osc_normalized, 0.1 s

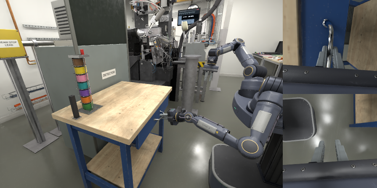R 375 -145 932, 8 24 -97, 100 0 8, 24. L 650 237 717, 93 -21 -31, -31 1 -95, 11. Base. Camera 396 1065 1247, 42 -83 -37, -90 -44 -3

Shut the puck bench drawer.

[0.000, 0.000, 0.000, 0.000, 0.000, 0.000, 0.56, 0.043, -0.001, 0.001, -0.008, -0.003, -0.004, 0.85, 0.000, 0.000, 0.000]
